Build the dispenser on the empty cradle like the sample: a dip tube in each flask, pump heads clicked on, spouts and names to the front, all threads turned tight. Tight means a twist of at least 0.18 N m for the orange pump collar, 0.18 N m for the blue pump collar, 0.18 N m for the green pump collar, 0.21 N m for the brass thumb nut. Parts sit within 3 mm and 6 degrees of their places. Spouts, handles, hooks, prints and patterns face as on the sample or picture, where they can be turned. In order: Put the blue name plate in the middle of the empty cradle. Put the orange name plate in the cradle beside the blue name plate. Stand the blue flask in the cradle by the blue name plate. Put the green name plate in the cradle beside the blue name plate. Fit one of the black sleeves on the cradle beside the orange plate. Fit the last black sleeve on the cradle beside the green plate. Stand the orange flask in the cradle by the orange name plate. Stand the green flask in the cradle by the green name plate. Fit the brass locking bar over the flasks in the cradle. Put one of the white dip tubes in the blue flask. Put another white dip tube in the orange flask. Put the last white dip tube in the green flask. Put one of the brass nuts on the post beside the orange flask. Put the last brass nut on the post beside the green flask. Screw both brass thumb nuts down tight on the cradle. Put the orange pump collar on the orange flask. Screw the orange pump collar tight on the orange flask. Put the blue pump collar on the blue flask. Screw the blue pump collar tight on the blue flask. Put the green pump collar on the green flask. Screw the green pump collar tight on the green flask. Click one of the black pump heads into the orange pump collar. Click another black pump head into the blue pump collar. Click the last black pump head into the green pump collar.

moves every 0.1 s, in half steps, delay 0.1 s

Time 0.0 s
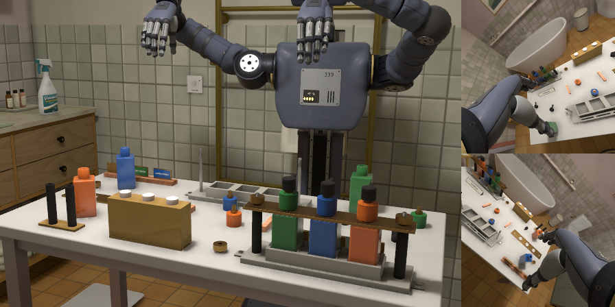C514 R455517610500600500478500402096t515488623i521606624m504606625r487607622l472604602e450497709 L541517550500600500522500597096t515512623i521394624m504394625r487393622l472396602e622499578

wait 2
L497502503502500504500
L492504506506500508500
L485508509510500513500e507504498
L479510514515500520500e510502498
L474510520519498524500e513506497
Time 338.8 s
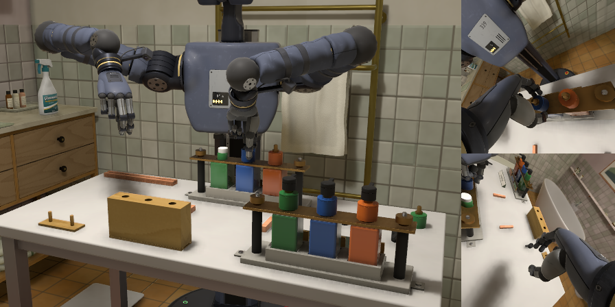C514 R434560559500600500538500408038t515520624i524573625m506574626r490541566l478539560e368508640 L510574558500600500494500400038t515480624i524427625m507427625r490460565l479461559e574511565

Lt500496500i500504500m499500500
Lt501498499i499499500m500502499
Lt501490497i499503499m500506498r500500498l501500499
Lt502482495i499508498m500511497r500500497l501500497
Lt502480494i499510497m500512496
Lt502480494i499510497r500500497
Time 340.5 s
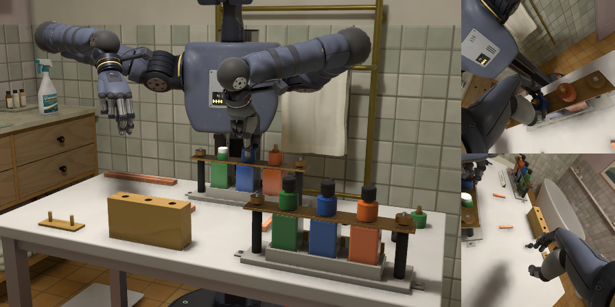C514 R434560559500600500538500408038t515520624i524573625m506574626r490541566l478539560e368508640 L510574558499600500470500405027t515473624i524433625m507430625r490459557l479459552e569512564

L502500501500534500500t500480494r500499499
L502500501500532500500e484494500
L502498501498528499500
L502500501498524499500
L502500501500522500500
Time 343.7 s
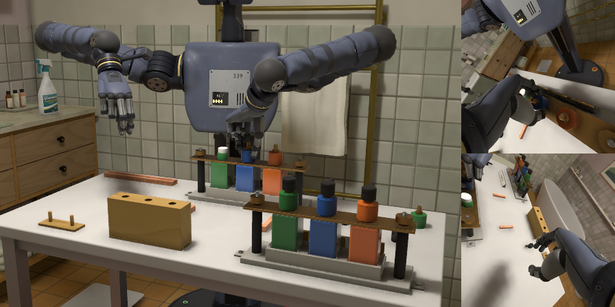C514 R434560559500600500538500408038t515520624i524573625m506574626r490541566l478539560e368508640 L510574558499600501547501412028t515473623i524430625m506429625r490459563l479460557e586511570

L500498500497538500500r500500497l500500498
L500500500499558502500t500489497r500500497l500500498e454502483
L500500500500570500500i499507498m500506498l500500498
L500500500498576499500r500499497l500499498e440502482
L500500500498580499500t499486496i499507498m500507498l500499498
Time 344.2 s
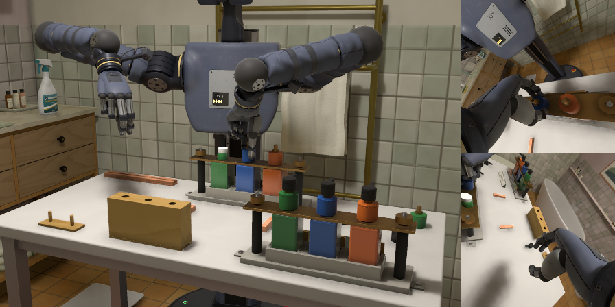C514 R434560559500600500538500408038t515520624i524573625m506574626r490541566l478539560e368508640 L510574558499600500502500400028t517474624i524431625m506431625r490460559l479460553e578512566

L502500501500580500500t498484496i499508498m500508498e446498490
L503498500501576498500t497482495i499509498m501509498r499499499l500499499
L503498500500564497500t494482495r499499499l500499499
L500500500498548499500t493481495i499509498m501510497e477494499
L499500502500528500500t493482494m500511496r500499499
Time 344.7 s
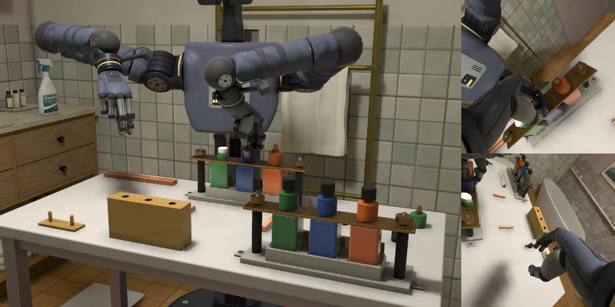C514 R434560559500600500538500408038t515520624i524573625m506574626r490541566l478539560e368508640 L510574558500600500440500420024t521472624i523434625m506431625r490458557l478458551e565512564

Lt491483494
hold
Lt491483494i500505499
Lt493487496i500503499m501509497
Lt498496499i500501500m500503499
Lt500501500i500499500m500499500
L497500503499498502500t500502500i500498500m499498500
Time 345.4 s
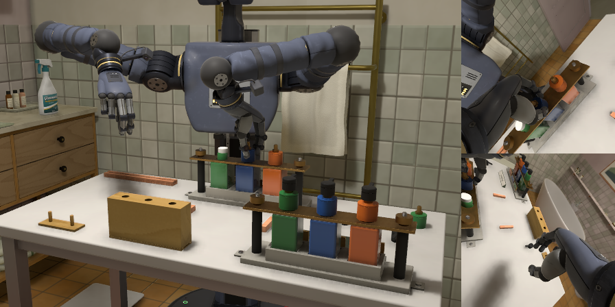C514 R434560559500600500538500408038t515520624i524573625m506574626r490541566l478539560e368508640 L510574558500600500433500425024t520472624i524436625m506430625r490457556l478458551e563511564

L497500503499494502500t499503500i500496500m500497500
L499500502500480500500t499504500i500495500m500496500
L499500502500460500500t496507500i500493500m501496500r500500503l500502504
L502500501500440500500t496506501i500495501m501498500r500501504l500501503e530500504
L503500500502428501500i500496501r500502507l501502506
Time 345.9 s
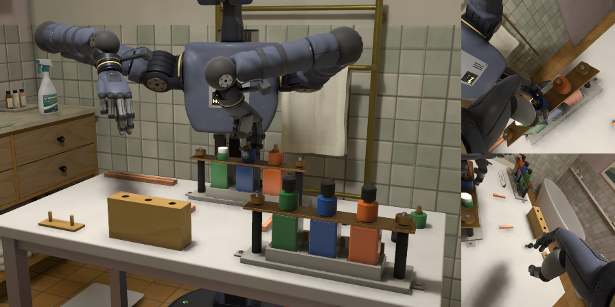C514 R433560559500600500538500407038t515520624i524573625m506574626r490541566l478539560e368508640 L510574558500600500451499413036t519478624i524429625m506425625r490457557l478459553e565512564

L501498498502434501500t498501500r500501504l500500503e541498507
L502498501500450500500r500499504l500500503
L500500500500472500500t499500500r500500502l500500502
L500502500r500500502
hold
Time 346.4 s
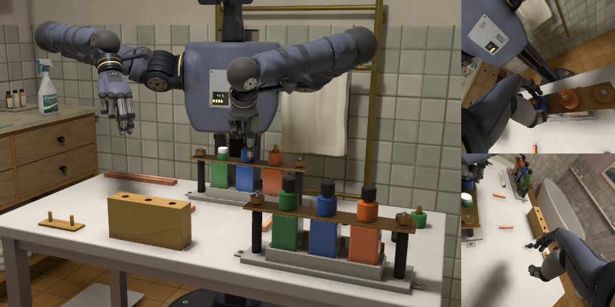C514 R434560559500600500538500408038t515520624i524573625m506574626r490541566l478539560e368508640 L510574558500600500494500400040t516481624i524426626m506425625r490458564l478460558e574512565

Lr500501501l501500501
Lt499495500i500505500m500504500r500501502l501501501
Lt499494500m500511500
Li500506500
Lt500495500i500506500m500499500
Lt500496499i500502499m500503498
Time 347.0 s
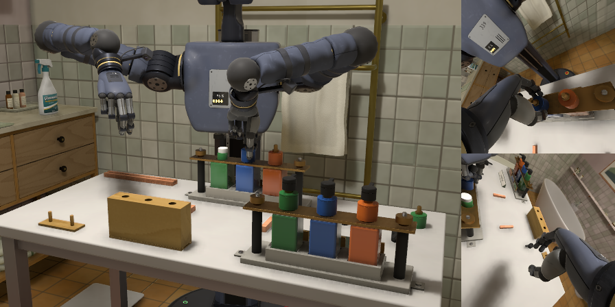C514 R434560559500600500538500408038t515520624i524573625m506574626r490541566l478539560e368508640 L510574558499600500494500400031t515476625i524431626m506431626r490460566l479461559e574512565

Lt501488497i499504498m500507497r500500498l500500499
Lt501485496i499506498m500511497r500500497l500500497
Ll501500497
Li499507499r500500497
Lr500500497l501499497
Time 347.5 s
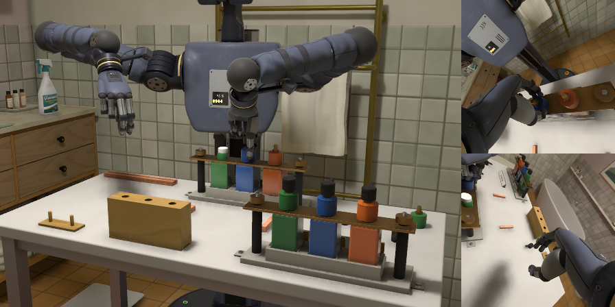C514 R434560559500600500538500408038t515520624i524573625m506574626r490541566l478539560e368508640 L510574558499600500494500400027t515474624i524433625m507430626r490460563l479461557e574512565

hold
Lr500500497
L500500500500502500500r500500497l500500498
L500500500500508500500
L500500500500518500500
L500500500500528500500r499499498l500499498
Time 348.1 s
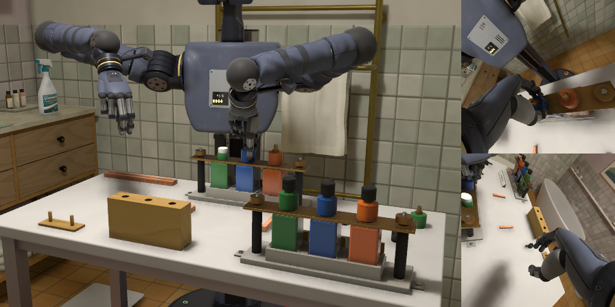C514 R434560559500600500538500408038t515520624i524573625m506574626r490541566l478539560e368508640 L510574558499600500491500400027t516474624i524434625m507431626r491460559l479460553e574512565

L498498499498534499500t499484495m499510496e476492498
L501500498498536499500t497482494i499508497m500511496
L501500498500536500500t496480494i499509497m500512496r500499499l500499499
L501498498500536500500t495480494r500498499
L500498500499536502500t494480494
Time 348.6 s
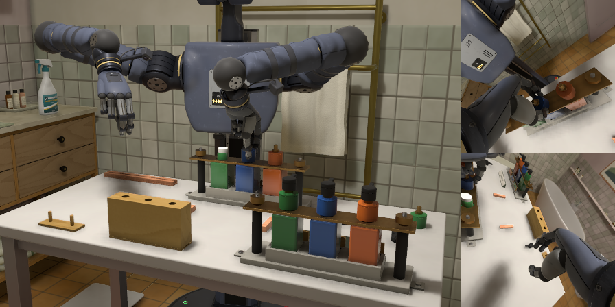C514 R433560559500600500538500408038t515520624i524573625m506574626r490541566l478539560e368508640 L510574558500600500462500407026t519474624i523434625m506432625r490459557l479459551e568512564

L500500500500532500500t493481494e483496499
L499500502500530500500
L499498502498526499500
L500498500500520500500t491482494
L500498500500512500500
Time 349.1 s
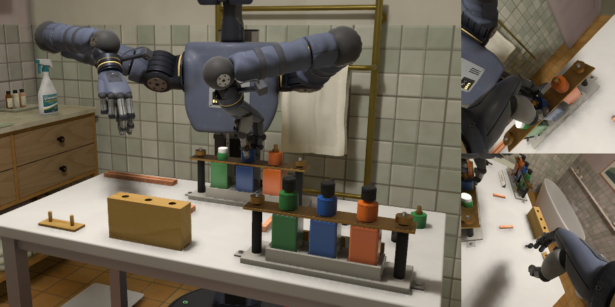C514 R434560559500600500538500408038t515520624i524573625m506574626r490541566l478539560e368508640 L510574558500600500438500422024t521472624i523435624m505432625r490457556l478458551e564512563

Lt488482494i500506499
hold
hold
hold
hold
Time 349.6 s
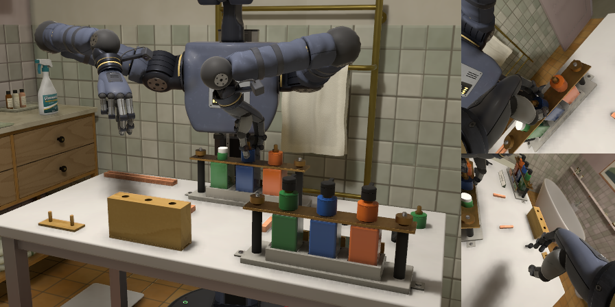C514 R434560559500600500538500408038t515520624i524573625m506574626r490541566l478539560e368508640 L510574558500600500435500424023t520472624i524436625m505432626r490457556l478458551e563512563

L499498502
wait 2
Lt493491498i499502500m501506498
Lt500501500i500501500m500501500
Lt500502500i500499500m500499500
L499498502500498500500t500503500i500497500m500497500
L500500500500482500500t499503500i500496500m500496500e506496502
L500500500500462500500t497505500i500492500m500494500r500501502l500501501
L500500500500440500500t496505500i500492500m501497500r500503503l500502505
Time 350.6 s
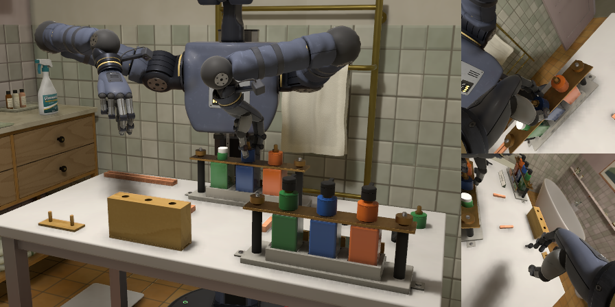C514 R434560559500600500538500408038t515520624i524573625m506574626r490541566l478539560e368508640 L510574558500600500439500421030t521476624i524433625m505429626r490457556l478458551e564511564

L503500500500426500500t496504500r500502506l500501504e542502506
L503500500500434500500t497502500i499498500m501500499r500501504l501502504
L502498501502450501500t498501500r500500503l501501505
L499500502502474501500r500500502
L500500500499492502500t499500500r500500502
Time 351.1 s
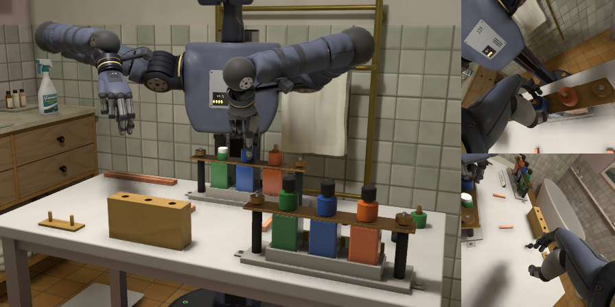C514 R434560559500600500538500408038t515520624i524573625m506574626r490541566l478539560e368508640 L510574558500600500490500400040t516480624i524425625m506426625r490460562l479461556e573512565

Lr500500502
L500500500500500500500r500500502
L500500500t499496500i500503500m500504500r500500502
Lt499490500i500511500m500511500r500500502
Lt500495500i500502500m500502500r500500501
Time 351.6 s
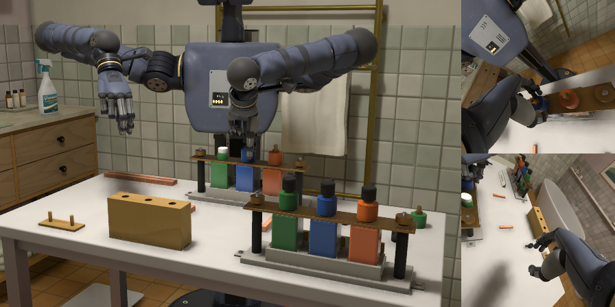C514 R434560559500600500538500408038t515520624i524573625m506574626r490541566l478539560e368508640 L510574558500600500494500400037t515479624i523427625m506427625r490460565l479461559e574512565

Lt501489497i500504499m500504498r500499498l500499498
Lt502484495i499504498m500506497r500500497l501500497
Li499506498r500500497
Lt501485496i499508498m500510497r500500497l501499497
Lr500500497l501500498
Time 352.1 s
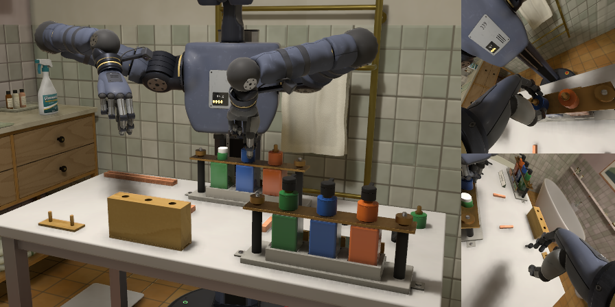C514 R434560559500600500538500408038t515520624i524573625m506574626r490541566l478539560e368508640 L510574558500600500494500400027t516472623i523431625m506429625r490460563l479461556e574512565

Lt500490498i499506499m500508498l500500498
Lr500500497l500500498
L500498500500502500500l500500498
L500500500500510500500t500488497i500504499r500499497l500499498e490492500
L500500500500518500500
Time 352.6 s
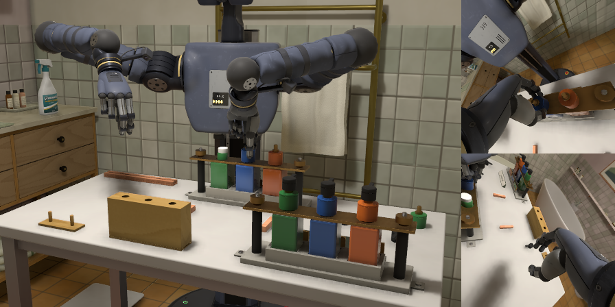C514 R434560559500600500538500408038t515520624i524573625m506574626r490541566l478539560e368508640 L510574558499600500492500400028t515474624i523432625m506430625r490460559l479460553e574512565

L500500500500526500500
L500500500500534500500t499486497i499506499m500508498r499499499l500499499
L500500500500538500500t498484495m500509497
L500500500500538500500t496482495i499508498m500510497l500499499e478496498
L502500501498536499500t494483495r500499499
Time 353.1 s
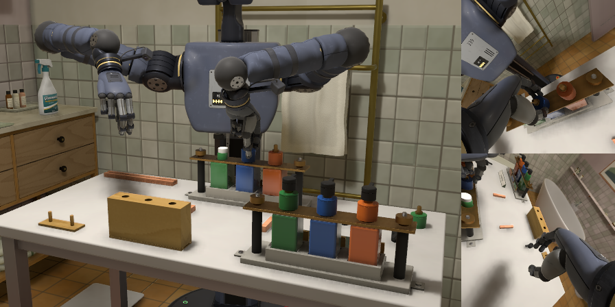C514 R434560559500600500538500408038t515520624i524573625m506574626r490541566l478539560e368508640 L510574558499600500465500406026t520473624i524432625m506431625r490459557l478459552e569512564

L503500500498534499500t492483495
L502500501500532500500r500498499
L499500502500530500500
L499500502500526500500t492483494i499504499e484492500
L499500502500520500500
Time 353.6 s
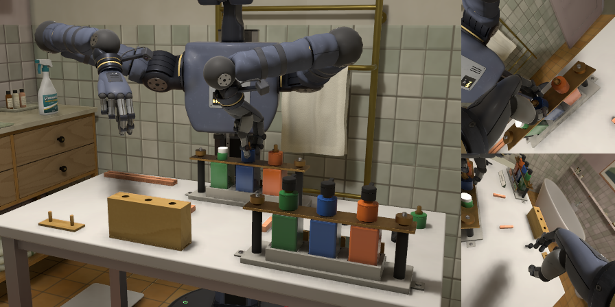C514 R434560559500600500538500408038t515520624i524573625m506574626r490541566l478539560e368508640 L510574558499600500439500421024t520471624i524435624m505431625r490457556l478458551e565512563

L499500502500512500500t490484494
hold
Lt488485495m501510496
hold
Lt493489497i500503499m501508497
Lt497496499i500501500m500503499
Lt500501500i500499500m500499500
Lt499502500i500497500m500498500
L500500503500496500500t499503500i500496500m500496500
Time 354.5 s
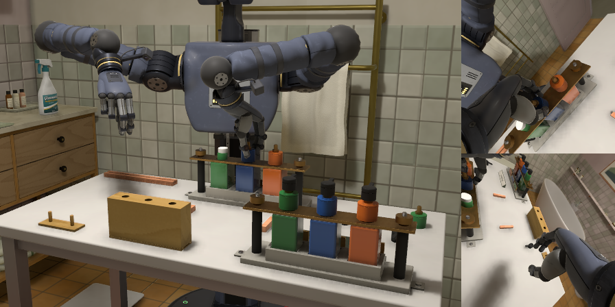C514 R434560559500600500538500408038t515520624i524573625m506574626r490541566l478539560e368508640 L510574558499600500434500425025t522472624i523434624m505430625r490457556l478458551e563511564

L500500503500480500500t499503500i500496500m500496500
L500500500500462500500i500498500m500498500
L501500498500440500500t499502500e530502504
L501498498500428500500t499502500i500499500r500501501l500500501
L500498500500434500500t497503500i500498500m501500500r500502503l500500503
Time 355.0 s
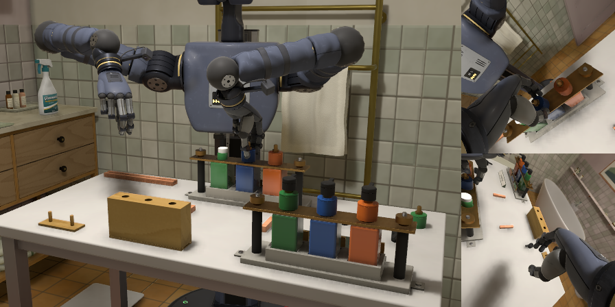C514 R434560559500600500538500408038t515520624i524573625m506574626r490541566l478539560e368508640 L510574558500600500457500410033t521476624i523430624m505426625r490457556l478458551e567512564

L502500501502450501500t496503500i500497501r500504505l500501503e535498508
L502500501502474501500t496503500i500497501r500502506l501502505
L500498500500492500500t497502501l500501503
Ll500500503
Lr500500502l500500502
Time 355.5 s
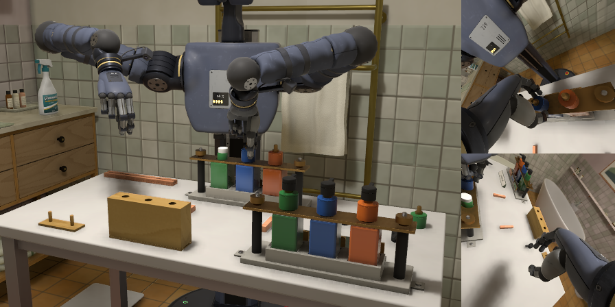C514 R434560559500600500538500408038t515520624i524573625m506574626r490541566l478539560e368508640 L510574558500600500494500400039t516480624i523426625m506426625r490460562l478460556e574511565

Lr500500502
Lr500500502
L500502500r500500502l501500501
L500502500
hold
Ll500501501
hold
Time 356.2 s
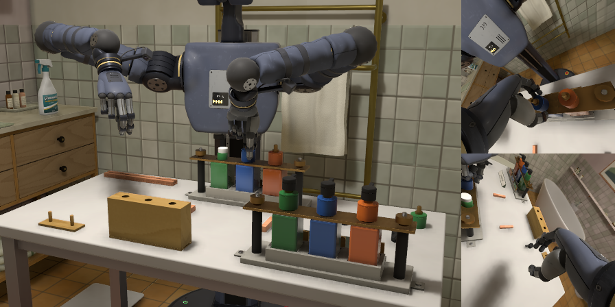C514 R434560559500600500538500408038t515520624i524573625m506574626r490541566l478539560e368508640 L510574558500600500494500400039t516480625i523426625m506426625r490460566l479461559e574512565

hold
Lt499494499i500508500m500508500
Li500510500m500510500
Lt499495500i500505500m500504500
Lt500497500i500499500m500497500
Lt501494499i500503499m500503499r500500499
Lt501486496i499508498m500509497r500500497l501500498
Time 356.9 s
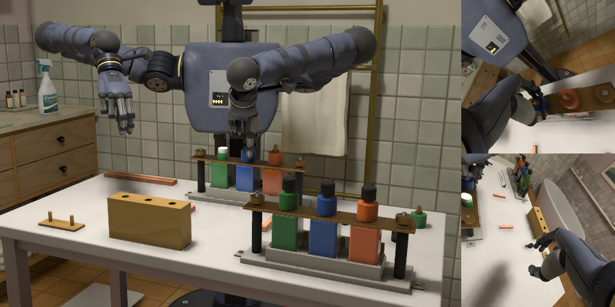C514 R434560559500600500538500408038t515520624i524573625m506574626r490541566l478539560e368508640 L510574558500600500494500400031t515476624i524431626m506429626r490460566l478461560e574512565

Lt501488497i499510498m500511497
Li499508498r500500497l501499497
Lt501488497i499508498r500500497l501500497
hold
Lr500500497l500500498
hold
L501500498499504502500r500499497l500500498
